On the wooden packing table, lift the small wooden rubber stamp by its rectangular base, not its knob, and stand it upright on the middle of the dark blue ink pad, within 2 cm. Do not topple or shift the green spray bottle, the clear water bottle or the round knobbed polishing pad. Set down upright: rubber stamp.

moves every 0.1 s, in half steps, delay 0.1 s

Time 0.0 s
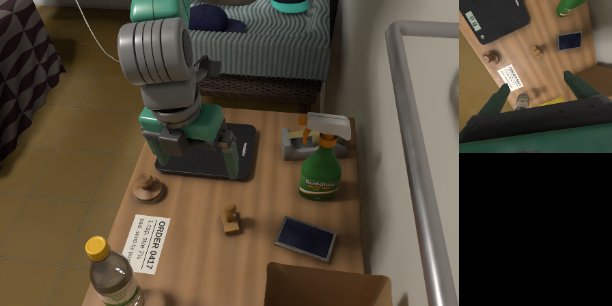C549 R483630356512599506594490468110e466548435

hold
R500508502502504498500
R501530508509522491500
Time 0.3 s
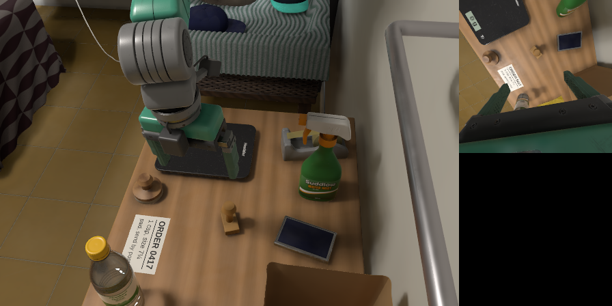C549 R483630356512599506594490468110e466548435

R502568516522552481500
R505598524536584469500e500518452
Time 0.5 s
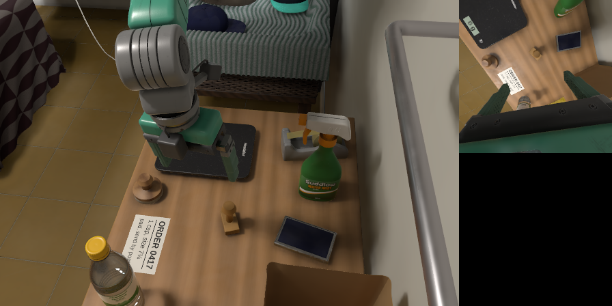C549 R483633357516598508591488460110e466548435

R508612527548606464500e496526442
R505602526550614463500e495526444
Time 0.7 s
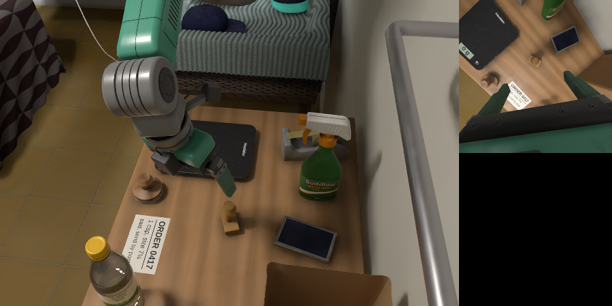C549 R484643359530594514574486434110e467549430

R507580519544602468500e496520452
R502550512531572478500e496512468
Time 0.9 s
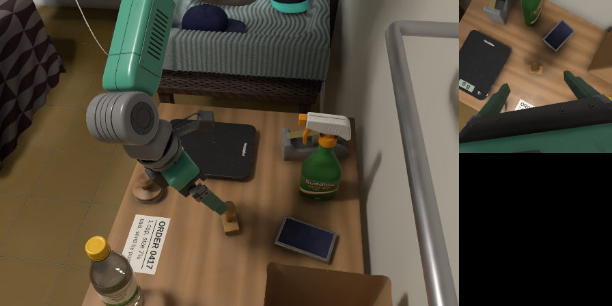C549 R484653362546588515544492411110e466552425

R501524506517536490500e498506482
Re499502494
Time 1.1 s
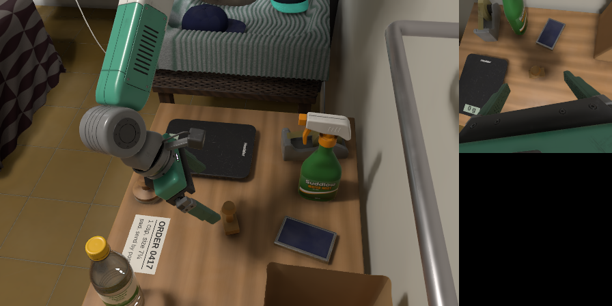C549 R484657363554583512524499403110e466553422

hold
hold
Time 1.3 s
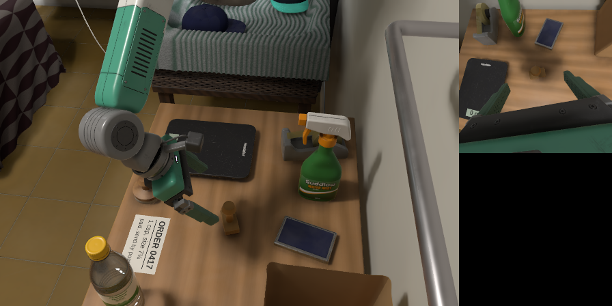C549 R484657363555583512521500402110e465553421

hold
R500504500
R500516500e500516500
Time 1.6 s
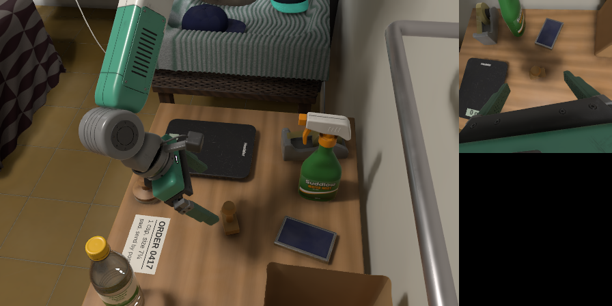C549 R484657363555583512521500402110e466553421

R500532500e500534500
R500542500e500544500
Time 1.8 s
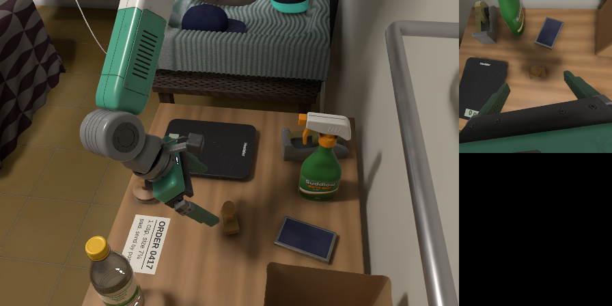C549 R484659363555583512522500402110e465554421

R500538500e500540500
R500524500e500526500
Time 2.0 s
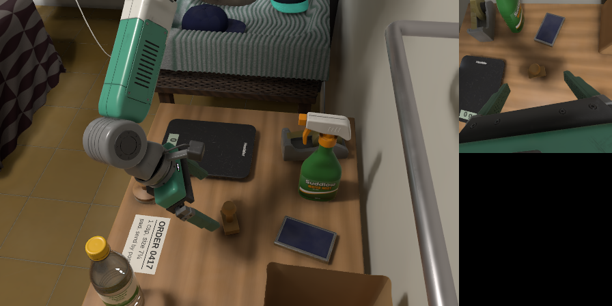C549 R484663363555583512522500402110e465558421

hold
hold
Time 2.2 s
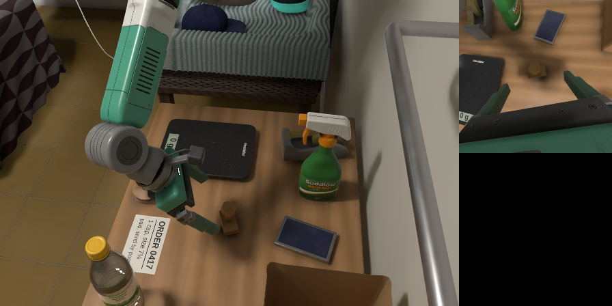C549 R484665363555583512522500402110e465561421

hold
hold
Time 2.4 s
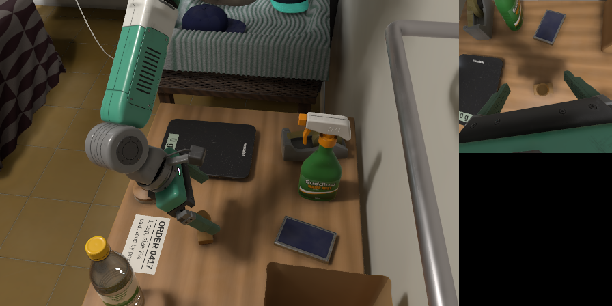C549 R484665363555583512522500402110e465561421

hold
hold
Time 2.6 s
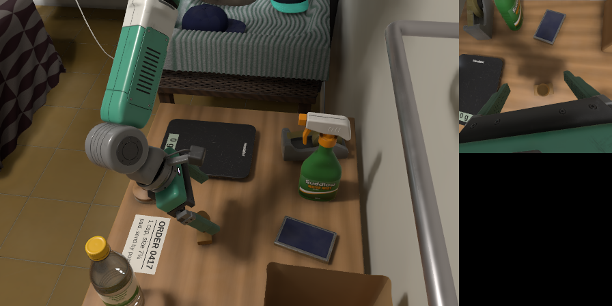C549 R484665363555583512522500402110e465561421

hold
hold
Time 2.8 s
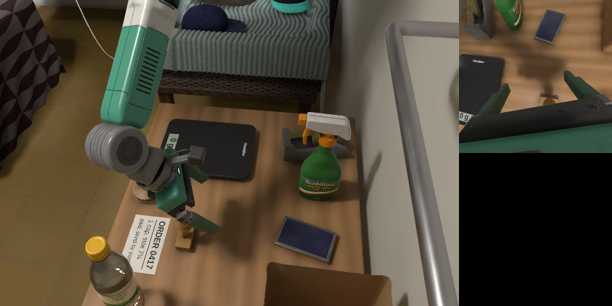C549 R484665363555583512522500402110e465561421

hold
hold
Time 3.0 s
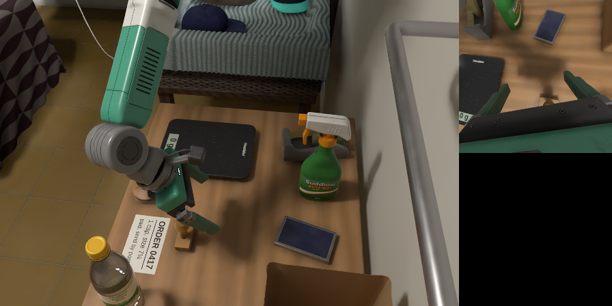C549 R484665363555583512522500402110e465561421

R493506495498506500468
R487512490498514500500
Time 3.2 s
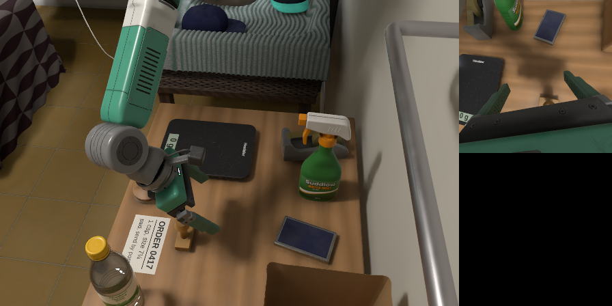C549 R484665363555583512521500402110e465561421

R474520483496524501500e493518509
R465524478496530501500e486528518
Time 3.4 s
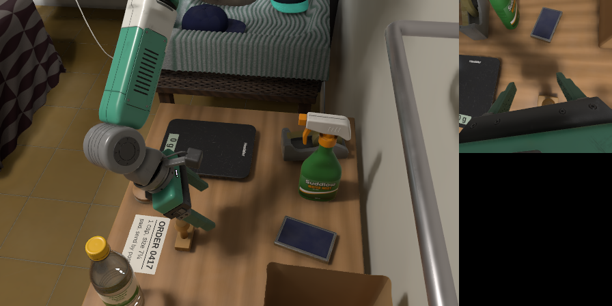C549 R483667362555583508516499401078e465562421

R459530477498534498500e485530512
R456534475502534498500e480536505
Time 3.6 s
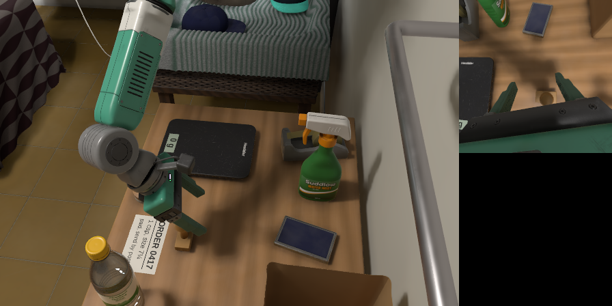C549 R479669360556583502506498400078e464564422

R461550477504528497500e473548497
R465564482504520499500e468554488
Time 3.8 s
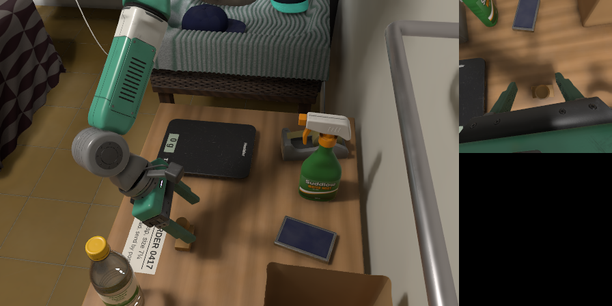C549 R475672357556583496495499400078e463567423

R478564489
R491550493
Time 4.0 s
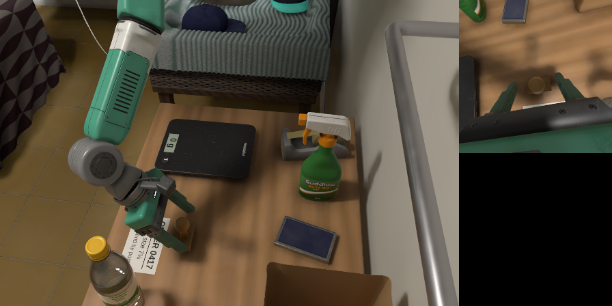C549 R472679356556582494489500401078e460572422

R498528500
R500512502
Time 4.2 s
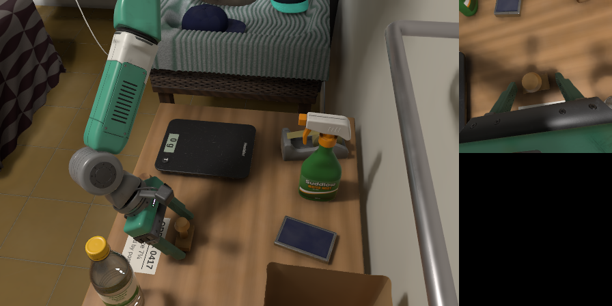C549 R472683355556582494489500401078e457576420

hold
R500500500500500500460
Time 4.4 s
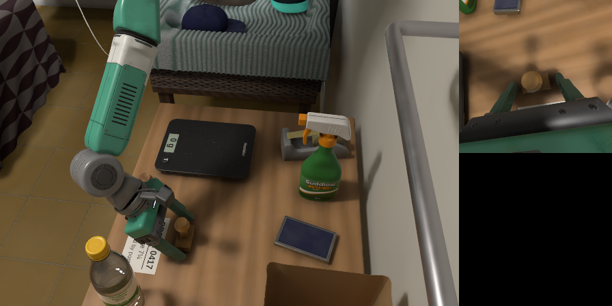C549 R472684356556582494489500401078e457576420

R500500500500500500460
R500500500500500500460
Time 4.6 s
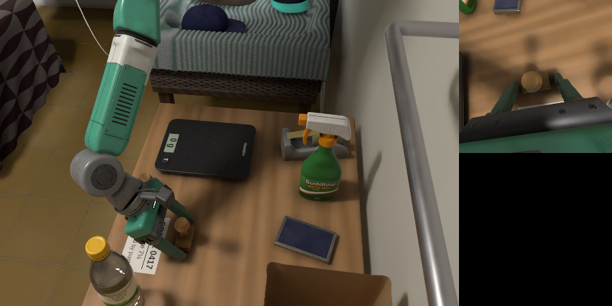C549 R472684356556582494489500401064e457576420

R500500500500500500460
R500498500500500500490
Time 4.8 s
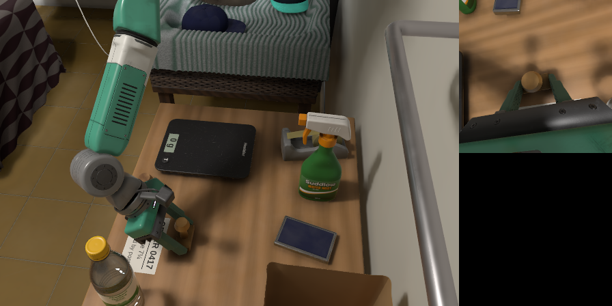C549 R472684356556582494489500401053e457576420

R500488500500500500490
R502474500500500500490
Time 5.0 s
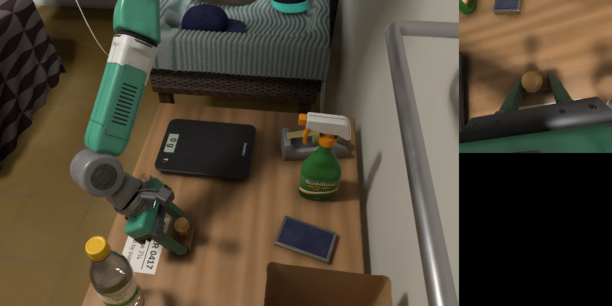C549 R472684356556582494489500401053e457576420

R508454499
R514442500
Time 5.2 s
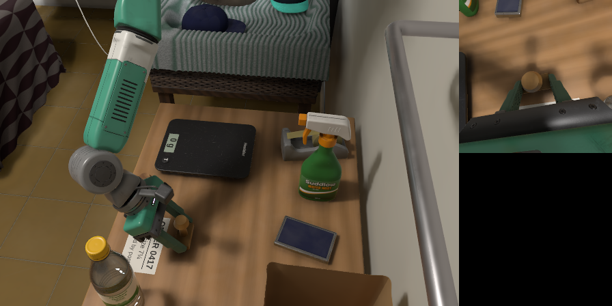C549 R472681356556582494489500401053e458575420

R516444500
R514460500
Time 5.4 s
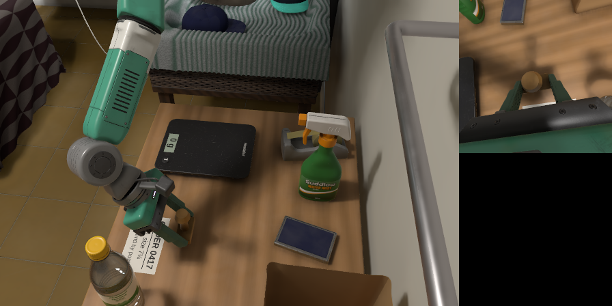C549 R473675356556582494489500401053e460572422

R508480501
hold
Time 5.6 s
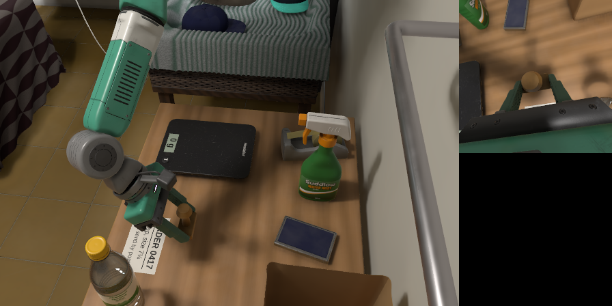C549 R474672356556582494489500401053e461569423

hold
hold
R524496499500502500500
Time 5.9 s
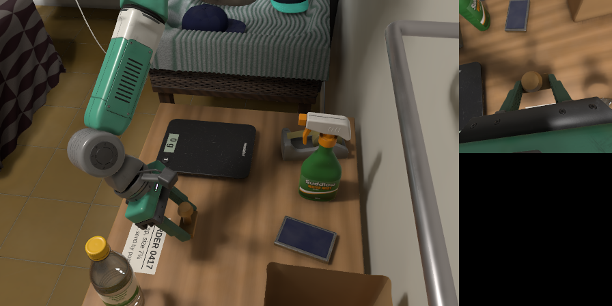C549 R475672356556582494489500401053e462569424

R548490498498506500500
R587486499498508500500e511478521
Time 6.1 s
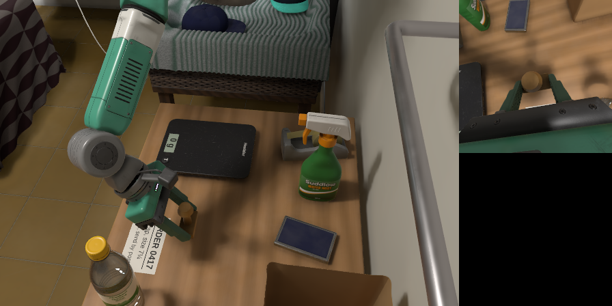C549 R475672356556582494488500401053e462568424

R607486500498510500500e508482527
R619488501498510500500e508480517
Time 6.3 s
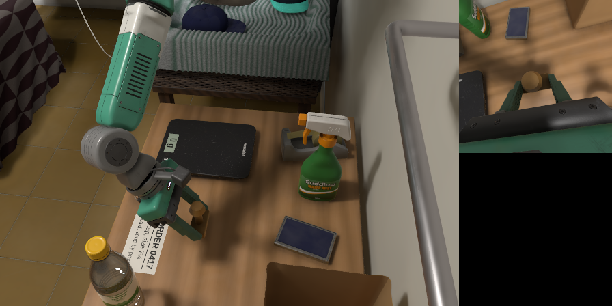C549 R482670355556582492486499401053e463566425

R623490498498512500500e511478505
R625494498498512500500e504492501
